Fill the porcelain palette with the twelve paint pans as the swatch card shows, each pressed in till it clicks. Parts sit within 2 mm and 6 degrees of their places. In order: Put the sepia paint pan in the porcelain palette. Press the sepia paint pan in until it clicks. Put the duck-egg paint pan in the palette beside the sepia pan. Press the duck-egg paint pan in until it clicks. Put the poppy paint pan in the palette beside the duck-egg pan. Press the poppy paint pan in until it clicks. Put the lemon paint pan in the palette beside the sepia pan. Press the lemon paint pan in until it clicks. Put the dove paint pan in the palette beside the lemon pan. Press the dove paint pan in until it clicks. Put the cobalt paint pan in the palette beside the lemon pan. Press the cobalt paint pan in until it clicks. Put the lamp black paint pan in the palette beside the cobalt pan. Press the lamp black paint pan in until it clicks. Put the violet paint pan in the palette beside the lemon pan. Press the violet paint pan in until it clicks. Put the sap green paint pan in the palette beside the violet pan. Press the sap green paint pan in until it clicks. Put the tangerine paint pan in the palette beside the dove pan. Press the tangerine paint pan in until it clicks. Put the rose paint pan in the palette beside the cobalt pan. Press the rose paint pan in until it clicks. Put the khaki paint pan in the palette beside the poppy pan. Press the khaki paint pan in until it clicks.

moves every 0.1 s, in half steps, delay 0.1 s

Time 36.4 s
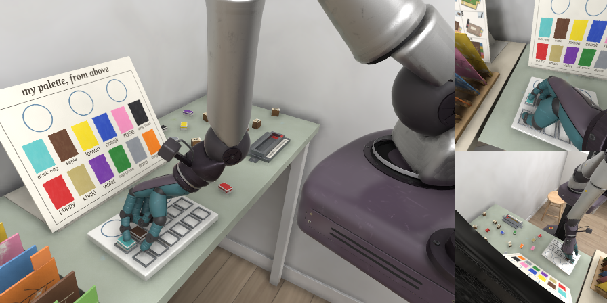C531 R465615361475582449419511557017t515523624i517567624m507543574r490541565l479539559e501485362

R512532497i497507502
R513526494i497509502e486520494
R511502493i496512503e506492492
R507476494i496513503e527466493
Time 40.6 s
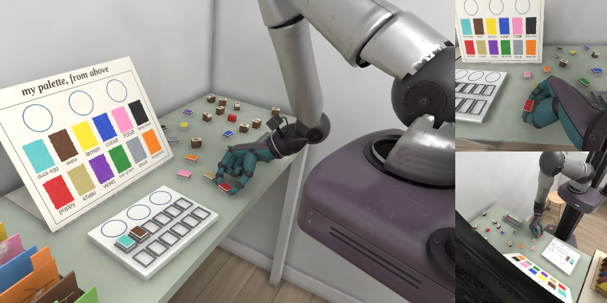C531 R506622414457580458431500572016t515525624i515568625m507543574r490540566l479539560e517502414

R500486500t501508498i501493498m500500499r500500498l500500498
R499470498t501515496i502487496m500500497r500500497l501500497e499472482
R495446491500498500500t501517495i502485495e503446464
R490426480i502484496m500500497r500500497l501501497e508422446
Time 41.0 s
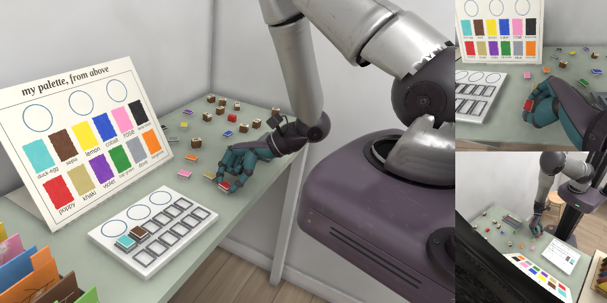C531 R506619414457580458431500572013t515527624i516567625m507543572r490540564l479539558e517498411

R473412455500494500500t501516496i502484495m500500497r500500497e510402423
R457408427500492500500m500500497r500500497l500500498e508396402
R439424399500490500500m500500497r500500497l500500498
R428446381500490500500
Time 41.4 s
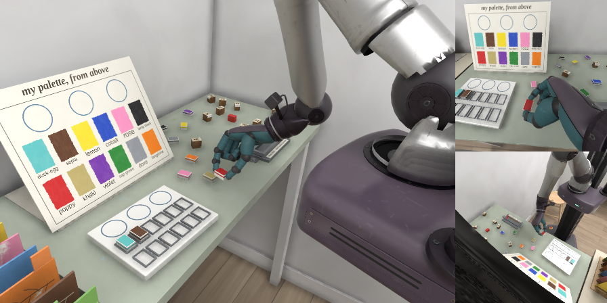C531 R501605406458580457428500570013t515527624i516566625m507543568r490540561l479540555e518481396

R424468374500490500500m500500497r500501497l500501498
R424482374500488500500e480470404
R427494377501490502500t502516496m500500497l500501498e471486410
R428504383501490502500m500501498r499501498l500501498e467498416
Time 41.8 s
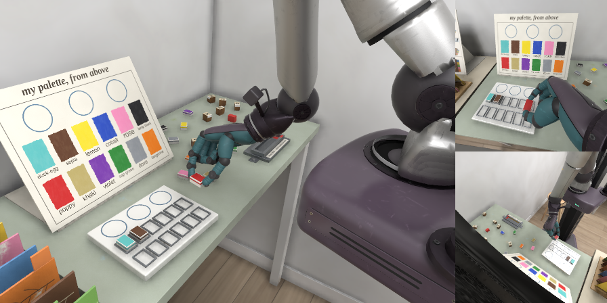C531 R489600388461580455425500566013t515527624i516566625m507543565r490541558l479541553e517475384

R431514384500490500500e462510421
R432526388500490500500e455522425
R441546400498490501500m500501499r500502499e439546438
R453564420498492501500e432566454
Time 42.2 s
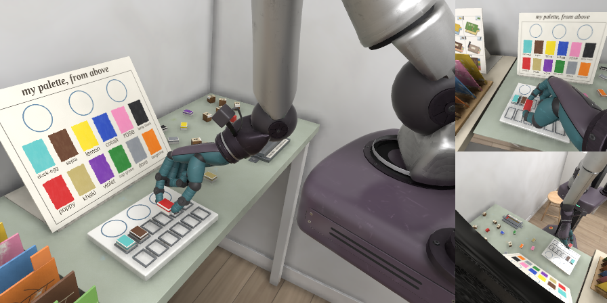C531 R477602368463580453421500561013t515527624i516566625m507544563r490542556l478542551e510476370

R472566450
R487554475
R498534492
hold
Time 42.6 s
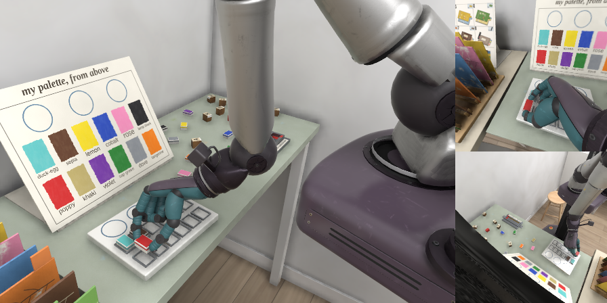C531 R470613356465580451419501558013t515527624i516566625m507545563r490543556l478542551e499488364

R502506499
R502500499
hold
hold
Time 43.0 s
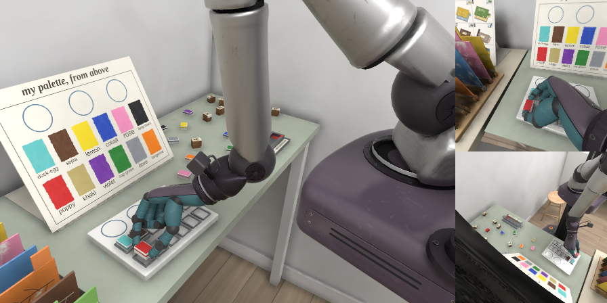C531 R470614356465580451419500558013t515527624i516566625m507545563r490543556l478542551e498489364

R502506499
R500516500
R500518500
R502516501t501512497i501488497
R502508501t500504499i500496499
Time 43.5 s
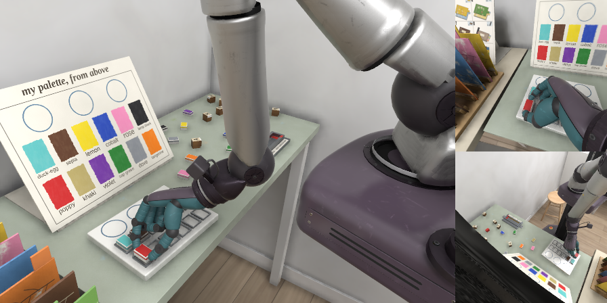C531 R470617356465580451419500558013t515527624i516566625m507545563r490543556l478542551e496492364

Rt500499500i500501500
Rt500497500i501503500
hold
hold
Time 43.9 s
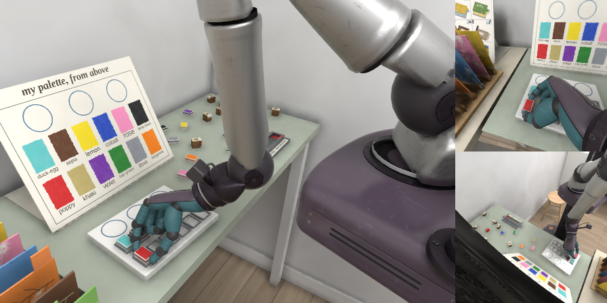C531 R470618357465580451419500558017t515524624i516569625m507545563r490543556l478542551e496493365

R502494499t500499500i500501500m500499502r500499502l500499501
R502478499497500497500t500499500i499501500m500499506r500498504l500499503
R506462498494500493500i499501500m500498507r500497505
R522464488490500486500t500499500i499501500m499499507r500499506l501499505
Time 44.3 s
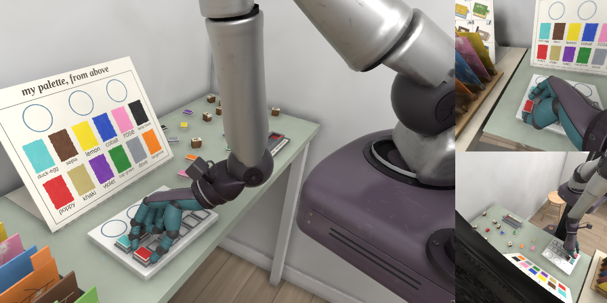C531 R470615356466580450419503558018t515523624i515570625m507544568r490541559l478540553e498489365

R535480478487500483500m499500506
R533502478489500484500m500501503r500500504l500500503
R520518488m500500502l500500502
R509524495r500500502l500500502
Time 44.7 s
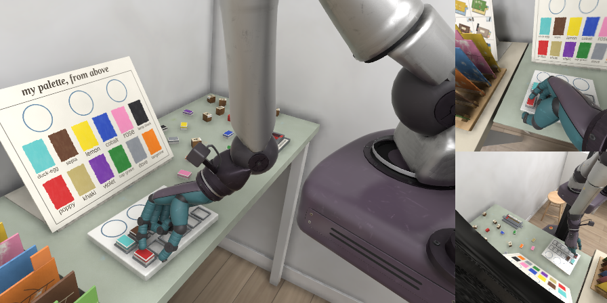C531 R475614353473579445420513558019t515523624i515571625m506544573r490540565l478540558e502485366

R506526498m500500501e476532496
R510530497r500500501
R509536495i498503501l501499501
R511534493i498505502
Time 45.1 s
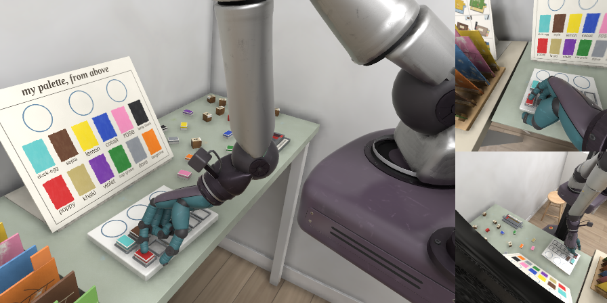C531 R474615354470578445420510559017t515523624i517567624m506543574r490540566l479539559e499488366

R511526493
R510502491i497508503
R506476490i495509503
R504474493i494509502
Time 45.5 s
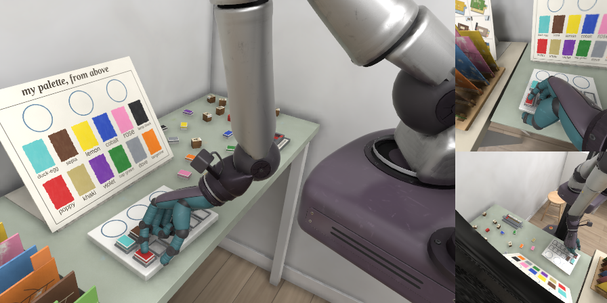C531 R475615354472579446420511558019t515522624i516570626m506543574r490540566l479539560e500486366

R499478496i495507501
Ri500499499
Ri501496499
hold
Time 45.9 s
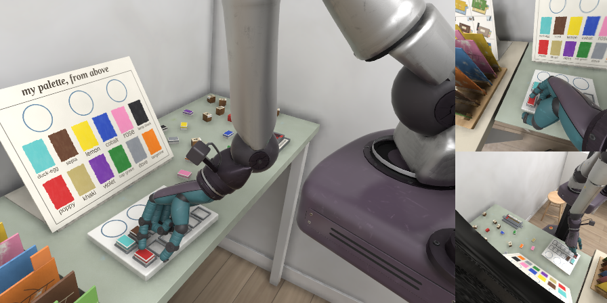C531 R475612353473579445420513558021t515522624i514574626m506543574r490540566l479539560e503483365

hold
R504482507501502502500t500496501i501502500
R503464520501506502500
R504448551501512502500t500497500
R504446584501520504500e556450530
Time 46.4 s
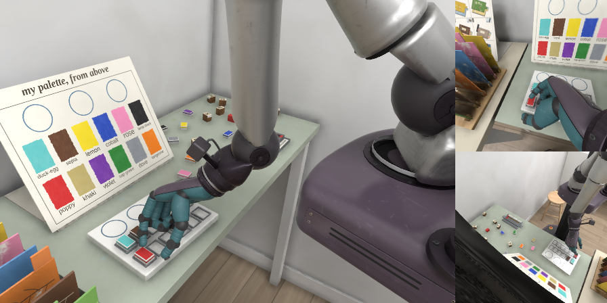C531 R475610354472579445420513559024t515520625i515574626m506543574r490540566l479539560e505480366

R507454616499524504500e552462546
R507466637500528506500
R505476648502528506500
R506482652502528506500
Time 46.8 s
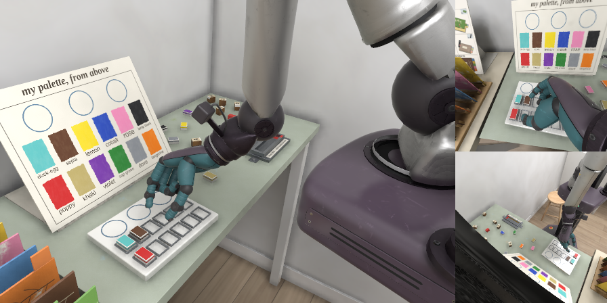C531 R475602371464578449428511569025t515519624i515575626m506543574r490540566l479539560e514473373

R506488650501528504500
R506490652501526504500
R506494652501526504500e519512555
R508496651504526505500
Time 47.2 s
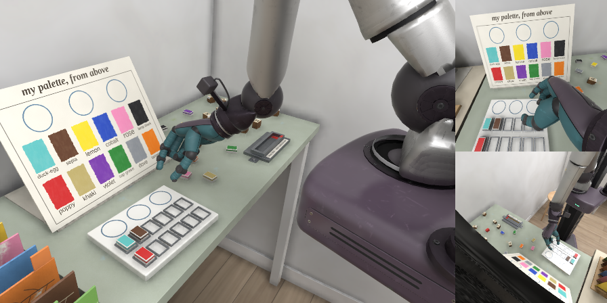C531 R475599400453577457441509580025t515519624i515575626m506543574r490540566l479539560e520473386

R508498651504526505500
R508498651504526505500
R508500651503528503500
R508502651503528503500
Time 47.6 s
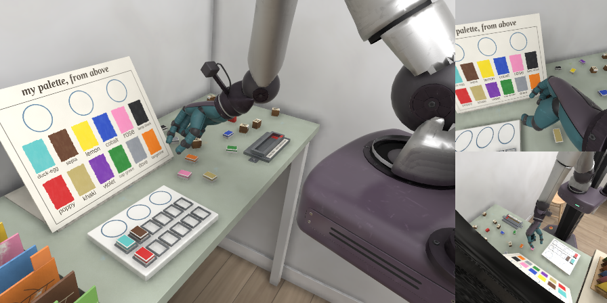C531 R475599427445576466454506589025t515519624i515575626m506543574r490540566l479539560e523477396

R508506649503528503500e504536551
R508508649504528505500e500542552
R508512649504528505500e497548551
R508516649503528503500
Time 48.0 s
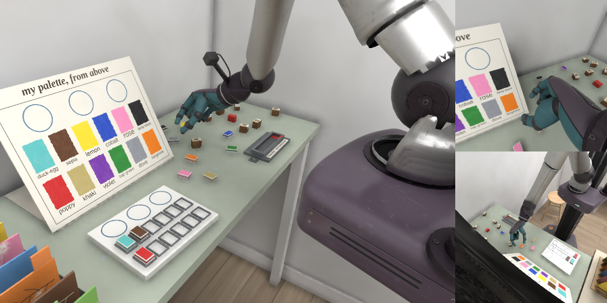C531 R476600453439576476469504595025t515519624i515575626m506543574r490540566l479539560e523483405

R507526647505528503500
R506534642505528503500
R503550624505528503500
R499560602503524503500
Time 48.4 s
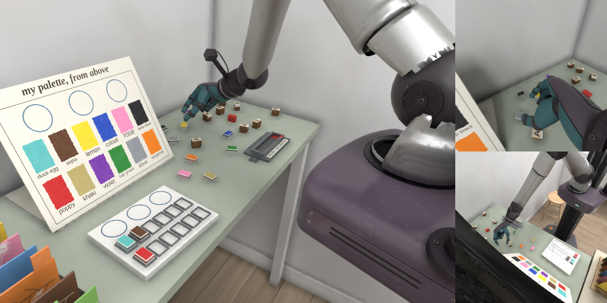C531 R476604476435575487482502598025t515519624i515575626m506543574r490540566l479539560e524491412

R494562570503516503500
R491556542502510501500e477568521
R493536519
R495520505
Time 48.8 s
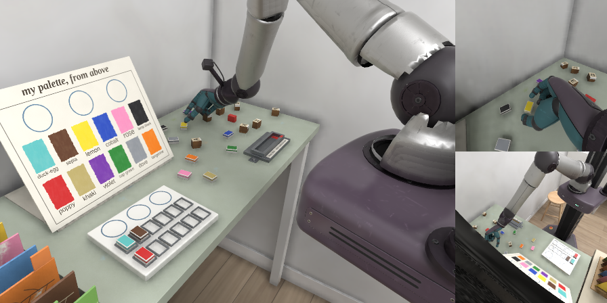C531 R475615491433574495493501600025t515519624i515575626m506543574r490540566l479539560e521506419

hold
hold
hold
hold
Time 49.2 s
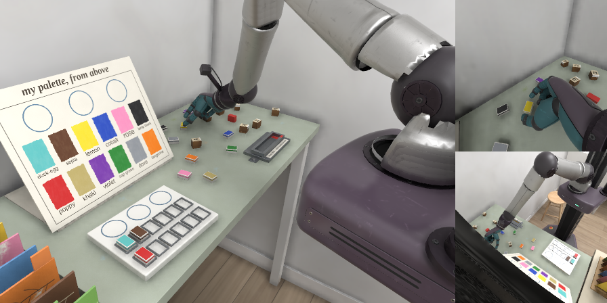C531 R475617491433574496494500600025t515519624i515575626m506543574r490540566l479539560e520507419

R502498499
R499506502t500501500i499499500
R493518506
R492526508t500503500i500496499
R495526505t501509499i501491498m500500499r500500498l500500499
R501518502t500505500i500494500m500500501r500499500l500501500
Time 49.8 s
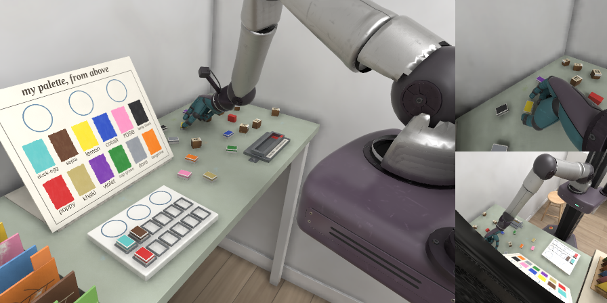C531 R473620493433574496494500600022t515520624i515572625m506543574r490540566l479539560e519510420

R502510499t500504500m500500501r500500501l500501500
R502504499t500498501i500502501r500500501l500500501
Rt500505499i501496499m500500499r500501499l500500499
R501492498t501514497i502486497m500500497r500500497l500500497
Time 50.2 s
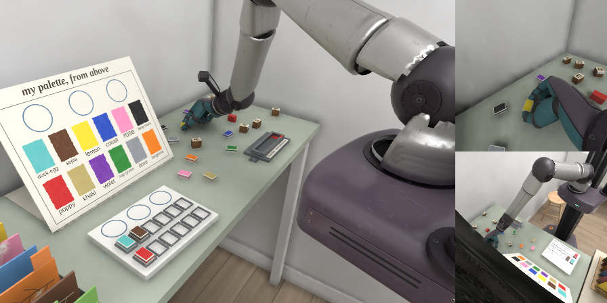C531 R473622493433574496494500600016t515524624i515569626m506543574r490540566l479539560e519512421

R501476496t501518495i502483495
R501452487500496500500m500500497r500500497l501500497
R498428471500492500500t501517496i502484495m500500497r500500497l501501498
R499416442500484500500m500500497r500500497l501501498e514418467
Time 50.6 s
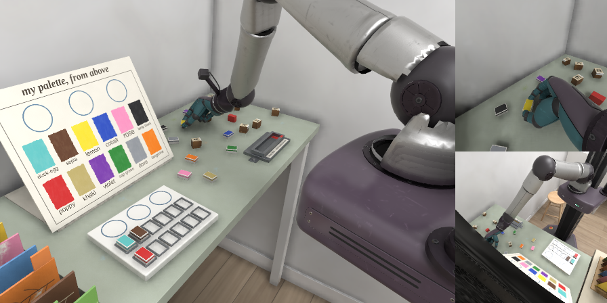C531 R473618492433574495493500600012t515527624i515566625m507543571r490540563l479540556e521506419

R497416407500476500500m500500497r500500497l500500498e513412457
R497430376500470500500m500500497r500500497l500500498e509416450
R496446358500466500500e507426448
R495462352500466500500m500500497r500501498l500501498
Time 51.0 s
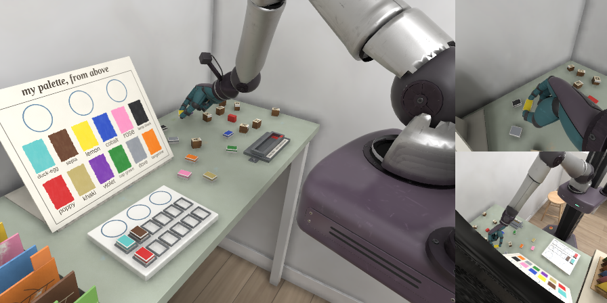C531 R473604476434574487480500598012t515527624i515566625m507543567r490540559l479540554e522491411

R495474352500468500500
R495484360498470501500
R495490369498472501500m500501498r499501499l500501499
R495492369498472501500
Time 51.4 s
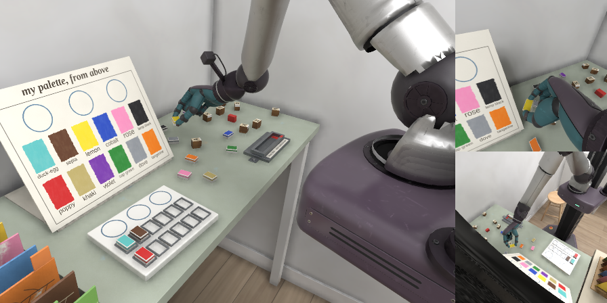C531 R472600451438574475462500593012t515527624i515566625m507543564r491541558l479541552e522483403

R494494358501470502500e487478460
R494498348500468500500m500501499r500501499
R495502344500468500500
R495504344498468501500
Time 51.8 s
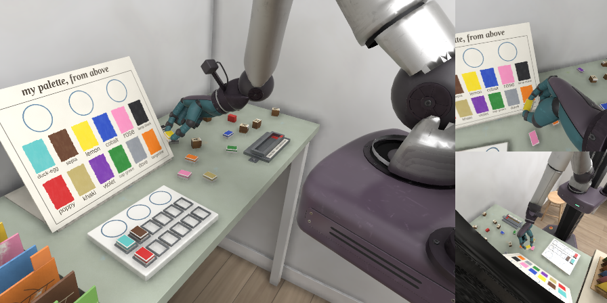C531 R471599430442574466449499586013t515527624i515566625m507545563r490542557l478542551e521480398

R494508342498468501500
R494514342498466501500e467504461
R495522344500464500500e458514460
R495534354500466500500
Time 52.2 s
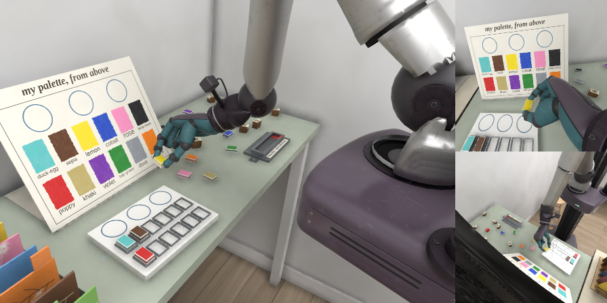C531 R470601399451574454432500573013t515527624i515566625m507545562r490542556l478542551e515479389

R496550372500468500500
R496558404498474501500
R498558440
R500546471500492500500
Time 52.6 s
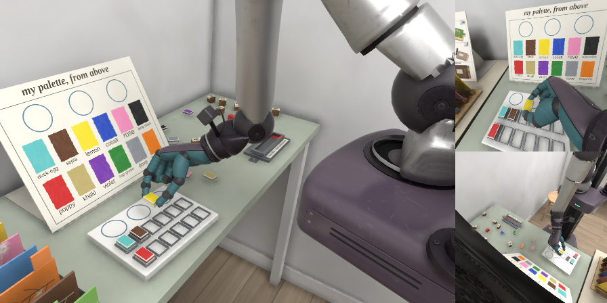C531 R469608380459574447421500561013t515527624i515566625m507545562r490542556l478542551e508485386

R503528489
R503512497501498502500
hold
hold
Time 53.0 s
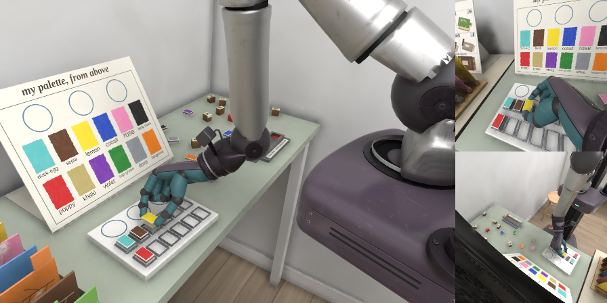C531 R469615376461574445419500558013t515527624i515566625m507545562r490542556l478542551e503492388

hold
R502506501
R503514503
R503518503
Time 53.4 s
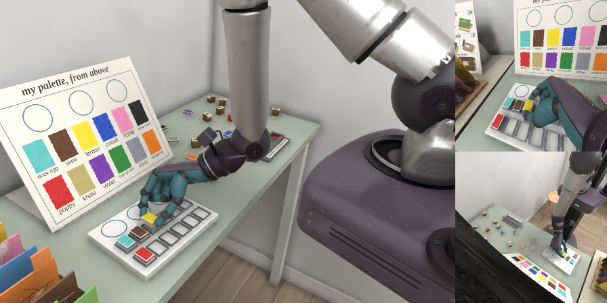C531 R469615376461574445418500558013t515527624i515566625m507545562r490542556l478542551e503493388

R502514501t501513497i501488497
Rt500504499i500496499
Rt500499500i500501500
Rt500497500i501503500
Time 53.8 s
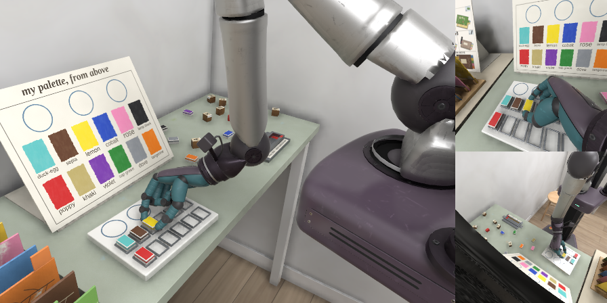C531 R469618376461574445419500558015t515526624i515567625m507545562r490542556l478542551e502495389

Rt500497500i501503500
hold
Rt500498500i500501500m500499502r500499501l500499501
Rm500499506r500497503l500500503
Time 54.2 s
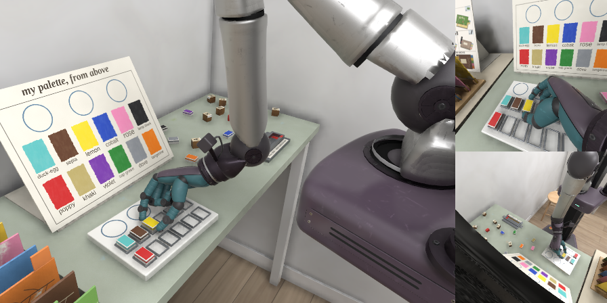C531 R469618376461574445419500558019t515523624i516570625m507545562r490542556l478542551e502495389

R502496501i499501500r500499506l500499504
R502480501497500497500m500500506r500499505
R506462498495500491500m500500506l501497504e526452480
R522464488489500484500m500500502r500500502l501498503
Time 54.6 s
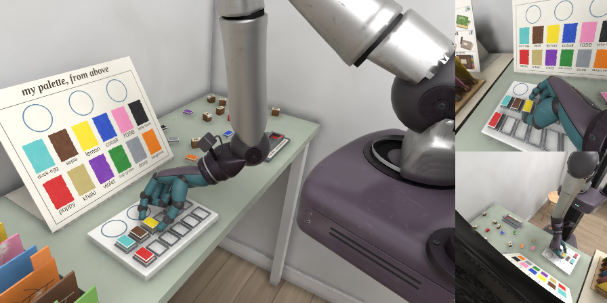C531 R469616377461574445419501558020t515522624i515571625m507544569r490540562l478541555e504492388

R535480476486500481500m499500502r500500502l501499503
R533504478m499500502r500500502
R520518488493500491500r500500502l500500502
R509526495m500500502r500500502l500500501
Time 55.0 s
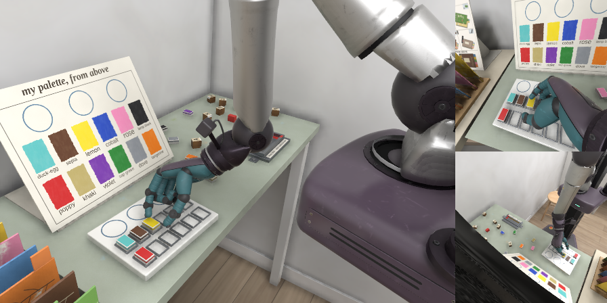C531 R474613373468573440419512558020t515522624i515571625m506544573r490540564l479539559e506488387

R506526498
R508530498
R509536495i498503501
Ri497505502
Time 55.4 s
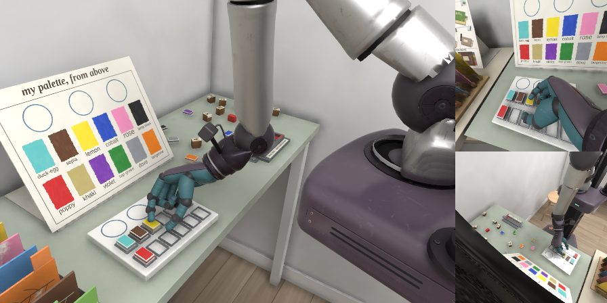C531 R474615374467573440419511558018t515522624i518568624m506544574r490540566l479539560e505491389

R510526491i496506502
R508500492i495508502
R506476492i494509502e519462478
R502472493i494509502
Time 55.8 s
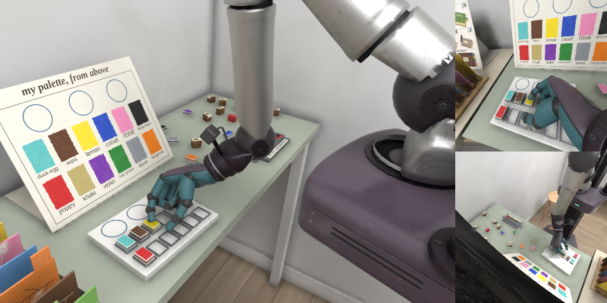C531 R474615374467573440419511558019t515522624i517569625m506544574r490540566l479539560e506489388

hold
Ri500499500
Ri501496499
hold
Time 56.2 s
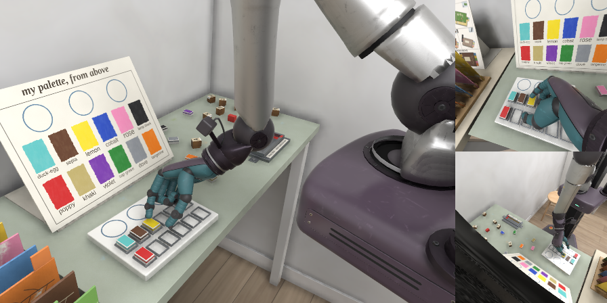C531 R474612373469573440419513558022t515522624i513576627m506544574r490540566l479539560e507486386

Ri501497499
R503488503500502500500t500501500i501498500
R502470508
R502452531501508502500i500499500
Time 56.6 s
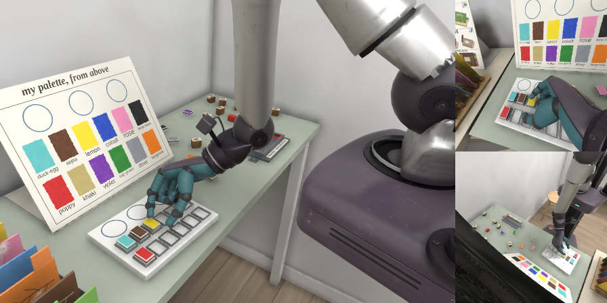C531 R474611374469573440420513558020t515522624i515571626m506544574r490540566l479539560e509484386

R503440563503516503500t500501500
R501444603503526503500
R501454631504530505500
R500470645505532505500e535486530
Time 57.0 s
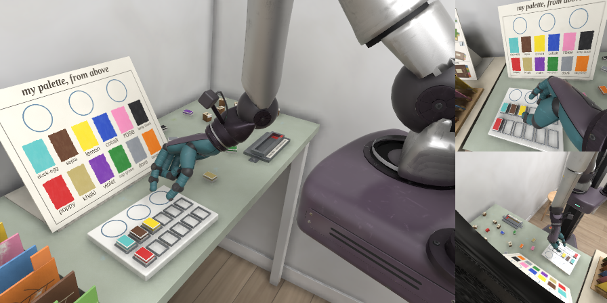C531 R473601388460574445427511568019t515523624i515571625m506544574r490540566l479539560e518476388

R500482651505532505500e524500533
R501488653505532503500e516508535
R501494655505532503500
R503498655505532503500
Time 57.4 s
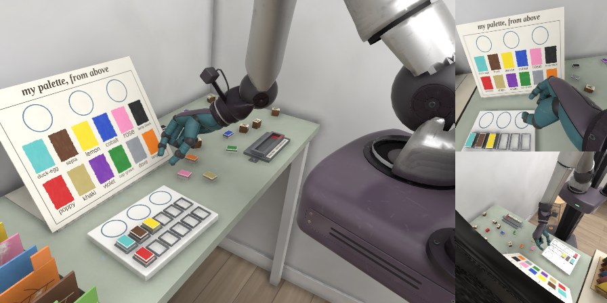C531 R472599415449574456441507580019t515523624i515571625m506544574r490540566l479539560e522476394

R502504653505532503500
R503508646505532503500
R504510636507530502500
R503516626507528502500e491540536
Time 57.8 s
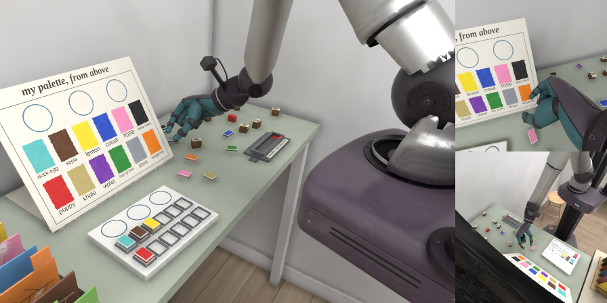C531 R472600438442574466454505589019t515523624i515571625m506544574r490540566l479539560e523480400

R504526621507528502500e485548535
R500542614504528501500e478560539
R499558602504526501500e472574541
R494568578504520501500
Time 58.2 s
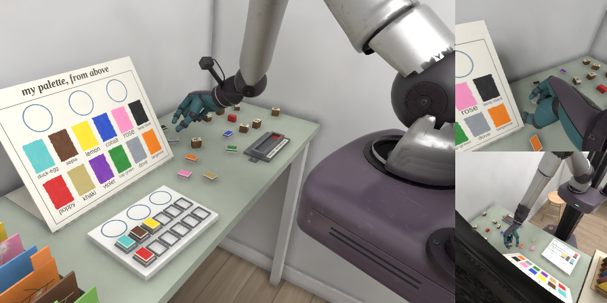C531 R472605459437575478469502595019t515523624i515571625m506544574r490540566l479539560e521488406

R491566550504514501500
R490550525
R494530508
R496512501
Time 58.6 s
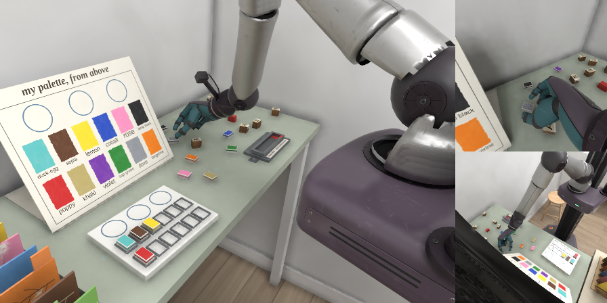C531 R470616468435575484476500597019t515523624i515571625m506544574r490540566l479539560e516500412

hold
hold
hold
R495512504t500501500i500499500
R489524507t500505499i500495499m500500499r500500499l500500499
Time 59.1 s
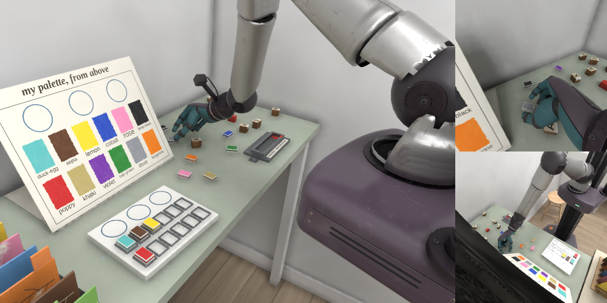C531 R470617468435575485477500597019t515523624i515571625m506544574r490540566l479539560e516501412

R489530507500498500500t500504500i500496500m500499500r500501500l501500500
R497524503t500504499i500496499l500500499
R500514500t500502500i500497500m500500501r500500501l500500501
R501508498t500503500i500496500
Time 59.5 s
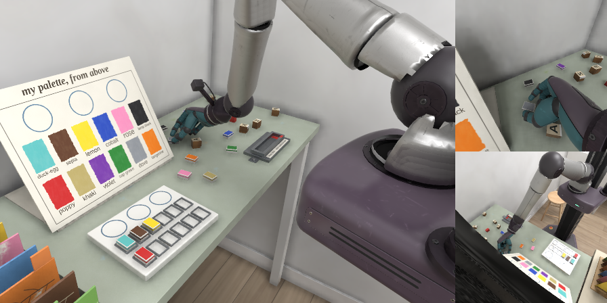C531 R468621469436575484476500597012t515528624i515567625m506543574r490541566l479539559e515505414

R502502499
R502498499t500503500i500497500
R502484499t500503500i500497500
R503466495500502500500t500503499i500496499m500500499r500500499l500500499
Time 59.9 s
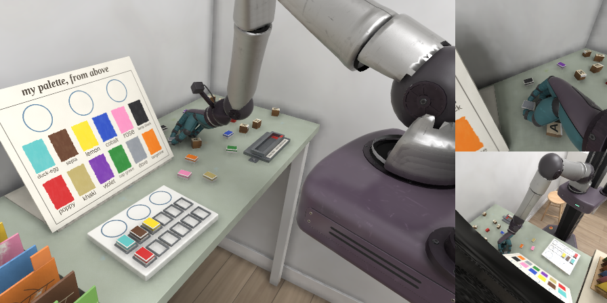C531 R468622469436575484476500597008t515530624i516564625m506543574r490540566l479539560e515506414

R506442486501508502500t500509497i501490497m500500497r500500497l500500497
R512428474501512504500t501515495i502484494l501500497e501436458
R513430463501514504500m500500497r500500497
R515442456501516504500t502515496m500500497r500500497l501501497
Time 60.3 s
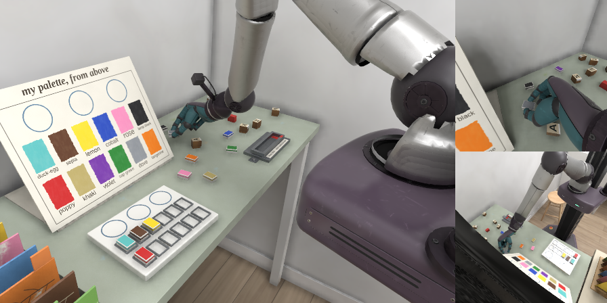C531 R469613466434574487480499598005t515532623i515561625m506544572r490540564l479539557e515496408

R514456453501516504500m500500497r500500497
R515464450501516504500m500500497r500500497
R516472446501516504500m500500497r500500497l500500498
R517474441501516502500
